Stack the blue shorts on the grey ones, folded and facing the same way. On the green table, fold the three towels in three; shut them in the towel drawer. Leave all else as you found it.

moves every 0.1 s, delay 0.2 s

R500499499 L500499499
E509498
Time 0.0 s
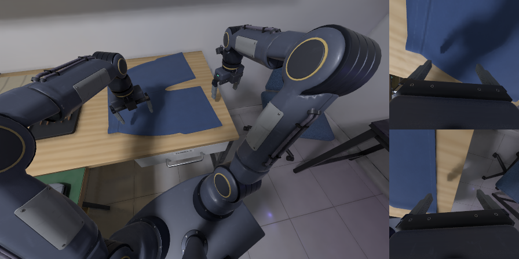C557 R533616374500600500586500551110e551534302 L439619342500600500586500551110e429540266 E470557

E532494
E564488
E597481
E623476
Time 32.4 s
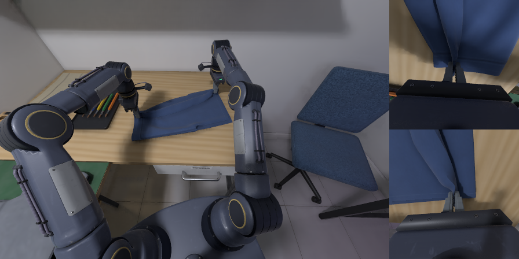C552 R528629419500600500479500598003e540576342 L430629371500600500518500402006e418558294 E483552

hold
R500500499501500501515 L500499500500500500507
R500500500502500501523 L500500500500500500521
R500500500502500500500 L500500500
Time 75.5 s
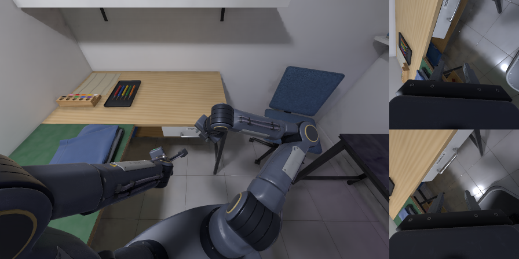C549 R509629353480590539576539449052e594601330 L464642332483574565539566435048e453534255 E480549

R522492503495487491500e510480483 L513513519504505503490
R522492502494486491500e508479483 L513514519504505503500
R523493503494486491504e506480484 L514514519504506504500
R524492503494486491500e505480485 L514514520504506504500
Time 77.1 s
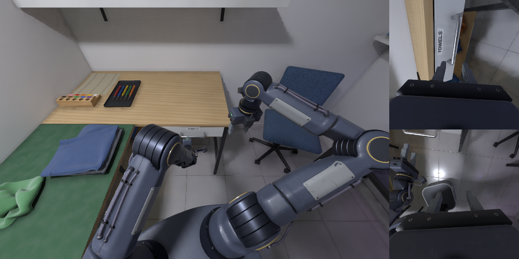C549 R546619350497600504597502522060e607576299 L489677380497555583504583445040e477574299 E480549

Re500498497 L502503506
L500499500501500500496
hold
hold
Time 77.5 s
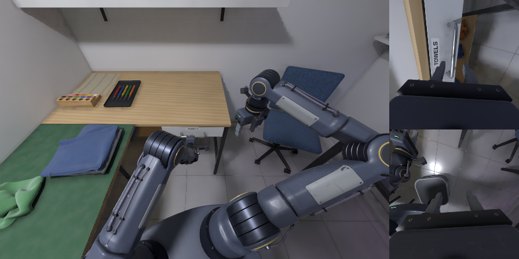C549 R552618347500600500594500534060e607573294 L493684389500553585500585447043e478584303 E480549

L499498499500500500506
hold
hold
hold
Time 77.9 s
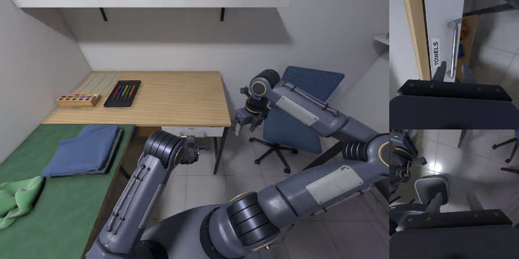C549 R552618347500600500594500534060e607573294 L493683389500553585500585447038e478584303 E480549

L500503506
L500507514
L499510517
L499509516
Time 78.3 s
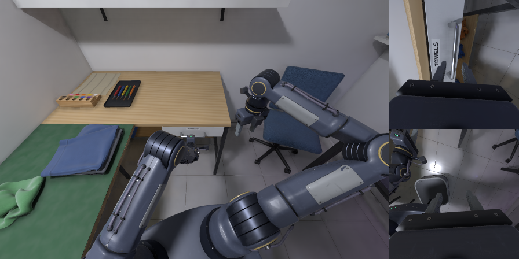C549 R552618348500600500594500534060e607573294 L493684391500553585500585447039e478585304 E480549

L500509516
L500508515
L499505509
hold
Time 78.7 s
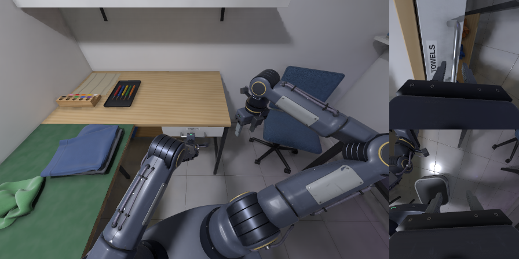C549 R552618348500600500594500534060e607573294 L493688398500553585500585447039e478592307 E480549

L500498499
L500498498500500499487
hold
L499499499500500500500
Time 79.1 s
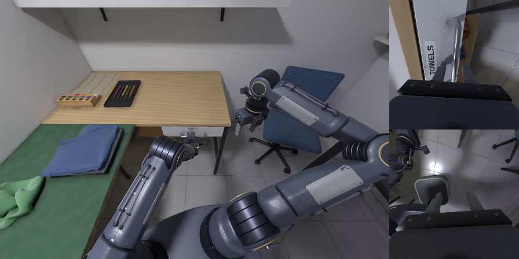C549 R552618347500600500594500534060e607573294 L493690400500553585500585447039e478595307 E480549

hold
hold
L500499499
L500499499500500500487
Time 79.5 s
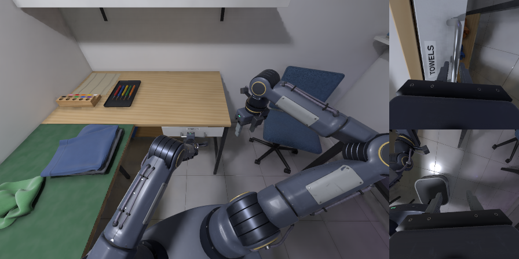C549 R552618347500600500594500534060e607573294 L493690400500553585500585447026e478594307 E480549

hold
hold
hold
L499499499500500500487
hold
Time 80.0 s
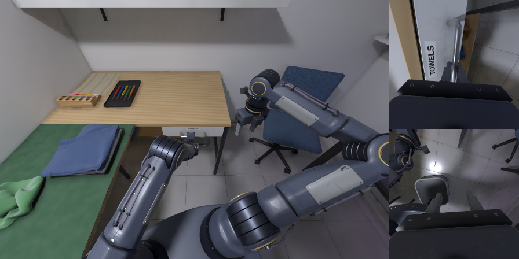C549 R552618347500600500594500534060e607573294 L493690400500553585500585447013e478594307 E480549

hold
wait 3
L499499495e504499498
L499499492
L499499489
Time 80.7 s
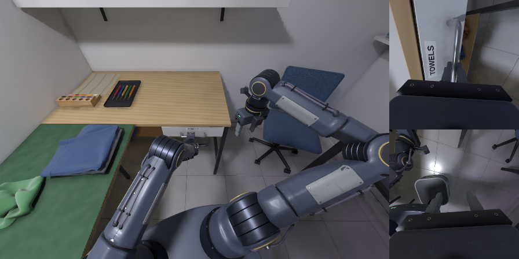C549 R552618347500600500594500534060e607573294 L493690400500553585500585447012e478594307 E480549

L499499489
L499499484
L499499479
L499499476
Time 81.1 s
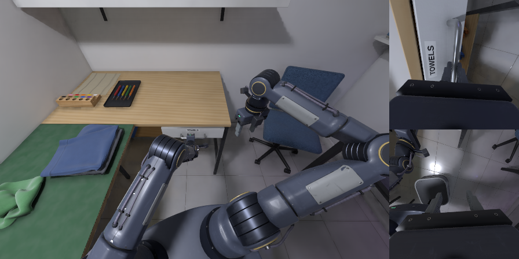C549 R552618347500600500594500534060e607573294 L493690397500553585500585447012e478593307 E480549

L499499476
L499499476
L499499476
L499499477e505493495
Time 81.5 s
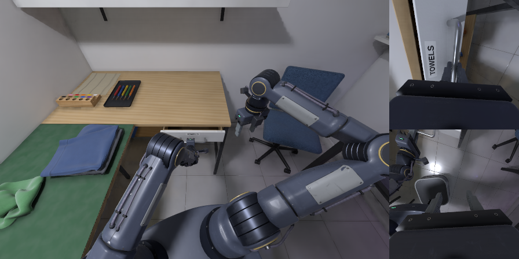C549 R552618347500600500594500534060e607573294 L493690388500553585500585447012e478589305 E480549

L499500477e507494494
L499500476
L499500476
L499500476
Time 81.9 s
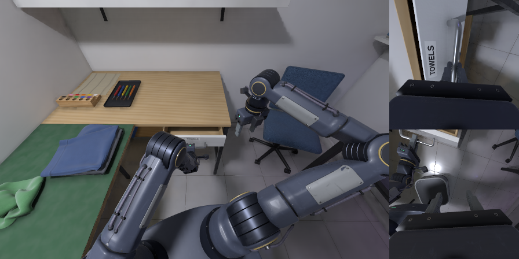C549 R552618347500600500594500534060e607573294 L493690379500553585500585447012e479585303 E480549

L499500476
L499500476
L499500476
L499500476e508497494
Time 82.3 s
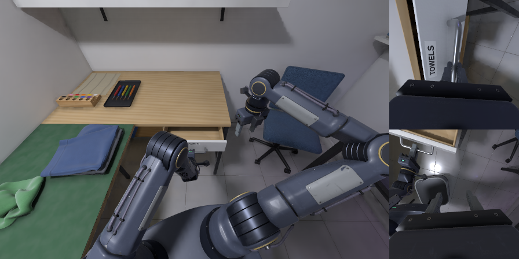C549 R552618347500600500594500534060e607573294 L493690368500553585500585447012e481583302 E480549

L499500478
L499500486
hold
hold
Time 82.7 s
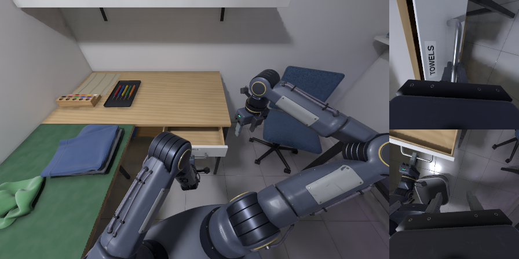C549 R552618348500600500594500534060e607573294 L493690359500553585500585447012e483581300 E480549

hold
L499500500 B499500500
L499500502 B498501500
L500500503 B496502499
L500500505 B495503499
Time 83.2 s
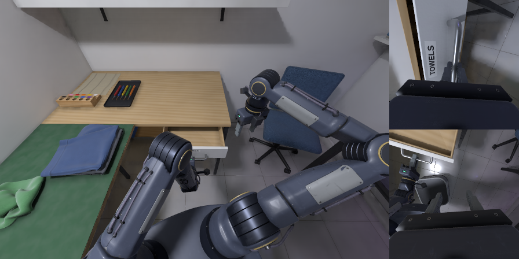C549 R552618348500600500594500534060e607573294 L493690358500553585500585447012e483581300 E480549

L500500507 B493503500
L500500509 B491504500
L500500510 B490505499
L500500511 B489505499
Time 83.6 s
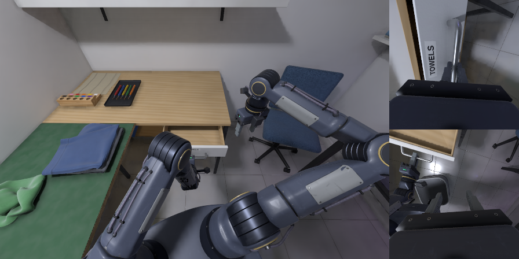C549 R552618348500600500594500534060e607573294 L493690360500553585500585447012e483582300 E480549

L501500512 B488506500
L501500513 B488506500
L500500513 B487506499
L500500515 B486507499
